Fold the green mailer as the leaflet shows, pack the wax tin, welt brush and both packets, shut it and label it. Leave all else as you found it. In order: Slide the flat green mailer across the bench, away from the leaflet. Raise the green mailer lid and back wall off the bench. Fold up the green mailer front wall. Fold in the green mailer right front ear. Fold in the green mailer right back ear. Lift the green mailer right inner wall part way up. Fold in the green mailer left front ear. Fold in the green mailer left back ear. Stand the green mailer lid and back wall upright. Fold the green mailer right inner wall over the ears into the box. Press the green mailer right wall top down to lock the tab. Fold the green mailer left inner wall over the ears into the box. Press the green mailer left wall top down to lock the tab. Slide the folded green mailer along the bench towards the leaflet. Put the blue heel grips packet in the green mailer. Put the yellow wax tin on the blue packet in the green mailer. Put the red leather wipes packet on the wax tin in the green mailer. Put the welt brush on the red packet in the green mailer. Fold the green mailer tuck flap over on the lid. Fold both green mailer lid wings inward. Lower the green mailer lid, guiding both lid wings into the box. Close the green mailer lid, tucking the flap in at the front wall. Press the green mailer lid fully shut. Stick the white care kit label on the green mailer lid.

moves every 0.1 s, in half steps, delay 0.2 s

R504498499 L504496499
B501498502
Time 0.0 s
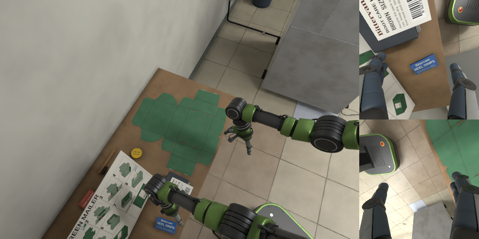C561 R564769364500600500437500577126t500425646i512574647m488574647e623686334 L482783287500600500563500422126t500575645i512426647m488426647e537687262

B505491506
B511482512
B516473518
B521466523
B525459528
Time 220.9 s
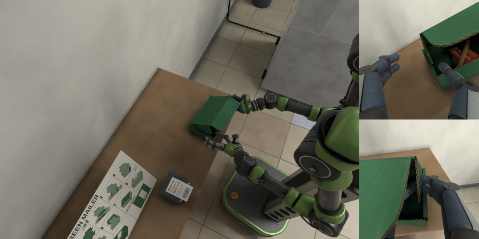C561 R558782431419534547550500586000t500494642i512510646m488509645e684739379 L534776373424519562559558556081t500550645i512452647m488451646e627731274

L474490493467514559500
L474492497469516560500
L475492504469516560500
L474496506469518560500
L474498511469518560500
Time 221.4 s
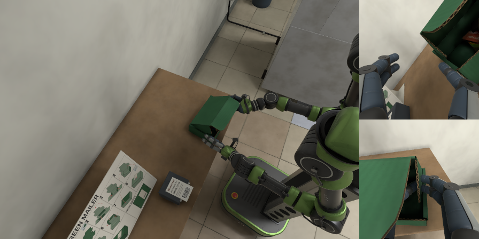C561 R558782431419534547550500586000t500494642i512510646m488509645e684739379 L529774371426502567534587535081t500550645i512451647m488451646e628732277

L471502514469518560500
L469506518468518561500
Rt500508497i500495499 L460514522467522554500
L444522528465526546500
L432526534469532527500
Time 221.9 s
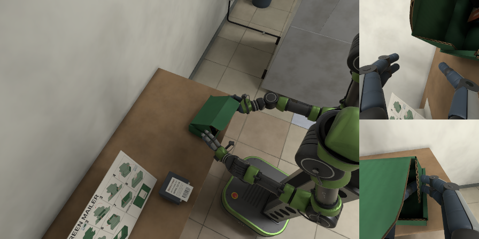C561 R558782431419534547550500586000t500494642i512510646m488509645e684739379 L523773374437489577497599513081t500550645i512451647m488451646e625735283

Rt500508496i500494498m500491496 L424526540476540501500
L427522543482548482500
L437514540487556478500
L453510535488562486500
L463506529489564501500
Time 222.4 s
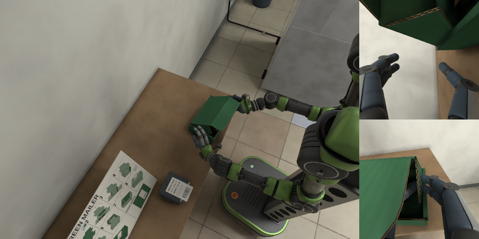C561 R558782431419534547550500586000t500494643i512510646m488509645e685739379 L511779382460498592489599498081t500550645i512451647m488451646e609743298

L470508524491564513500
L474508520492564524500
L478510518495564530500
L481512516496562533500
L483512515496562533500
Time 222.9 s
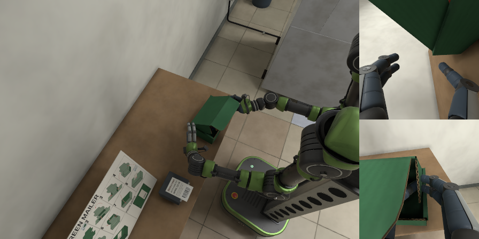C561 R558782431419534547550500586000t500494643i512510646m488509645e685739379 L504781388506505600481598497081t500550645i512451647m488451646e585744308

L487512513497562535500
L489510514496560533500
L494508514497556530500
L497504513498550523500
L499502512498542519500
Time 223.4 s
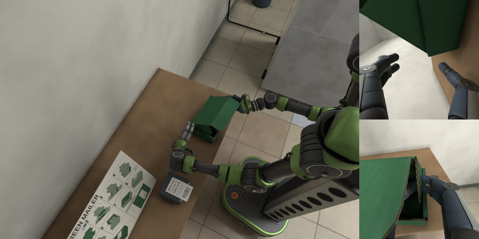C561 R558782431419534547550500586000t500494643i512510646m488509645e685739379 L502784391544512589460591507081t500550645i512451647m488451646e565740314

L502500508499530512500
L502500504499516507500
hold
hold
hold
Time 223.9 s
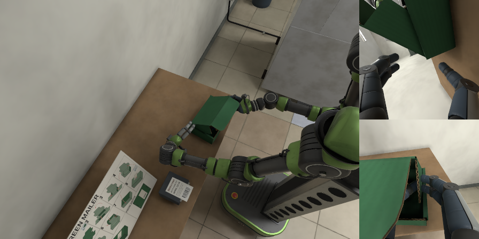C561 R558782431419534547550500586000t500494643i512510646m488509645e685739379 L502785392559517579455588515081t500550645i512451647m488451646e556737318

hold
L516498523501502502500
L532500547
L547500564500502504500
L553500570
L555500571
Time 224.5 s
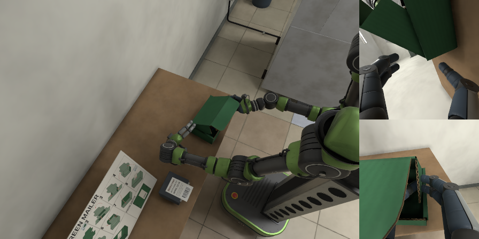C561 R558782431419534547551500586000t500494643i512510646m488509645e685739379 L506785398560517578454587516081t500550645i512451647m488451646e558738319

L554500567t500497500i500503500m500503500
L543502546501502506500t500493500i500505500m500505500
Rt500506497i500496499m500493497 L529504523502504513500t500497500i500503500m500503500
Rt500502499i500499500m500498499 L518506505504504512500t500492500i500506500m500507500
Rt500499500i500501500m500501500 Lt500501500i500500499m500500501
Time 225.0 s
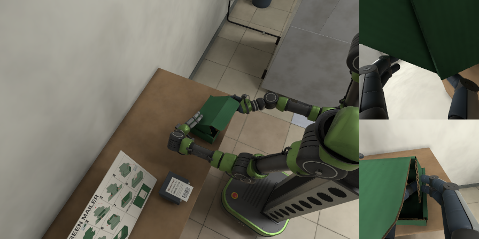C561 R558782431419534547550500586000t500494643i512510646m488509645e685739379 L515785409560519578451586516073t500545645i512455647m488455646e563739322

Rt500498500i500502500m500502500 L504500498i500499500m500499500
Rt500497500i500503500m500503500
R500500500t500496500i500504500m500503500
Ri500503500
Rt500497501
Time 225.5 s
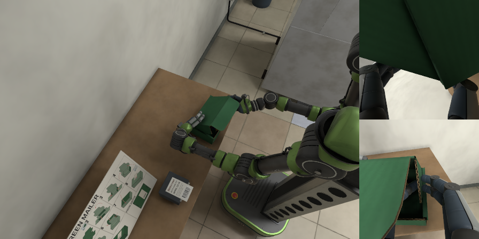C561 R558782431419534547550500586004t500491643i512513646m488513646e684739379 L516786409560520577449584518074t500546645i512455647m488455647e564739321

Rt500496502i500501500m500502501
Rt500495502i500501500
R507498496t500495501i500501500
R535494480t500497501i500501500m500501500 Li500501500
R566492463t500495501i500504500m500505500
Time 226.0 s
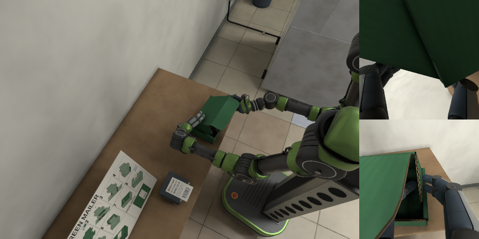C561 R558782431419534547550500586014t500485645i512516646m488515647e685739379 L516786409560520577449584518075t500546645i512454647m488455647e564739321

R578492450503496496500t500488501i500512500m500512500
R573494444505492493500
R560496441510486488500t500492500m500508500 Li500502500
R553498440513482487500
R547500441519480484500
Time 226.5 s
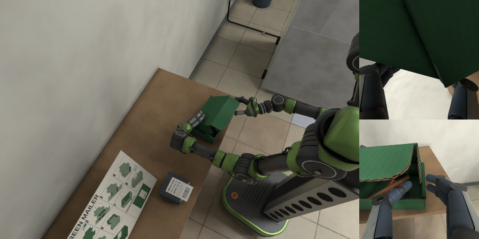C561 R569781423419535546548498587035t500473646i512526647m488525647e696733373 L516786409560520577449584518075t500546645i512454647m488455647e564739321

R543500443525478483500
R535498449530476483500 Li500502500
R529494454532476484500
R521492461535476485500
R516490465536476487500 Li500502500
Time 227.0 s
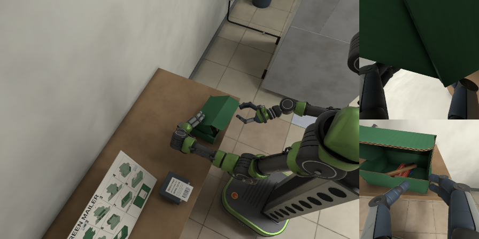C561 R578781412417538540534480592039t500471646i512528647m488528647e706728374 L516786409560520577449584518074t500546645i512454647m488455647e564739321

R512488470537476488500
R508486471535476489500
R503484474536476491500
R500482473536476491500
R498482474537476493500
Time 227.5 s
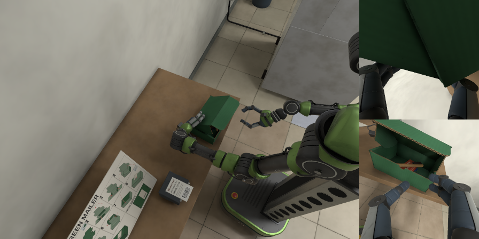C561 R580779406414536535517455588039t500471646i512528647m488528647e711726381 L516786409560520577449584518074t500546645i512454647m488455647e564739321

R497480472537474493500
R496480473537474493500
R496480473535474494500
R495480476535474494500 Li500503500
R493480477536476496500
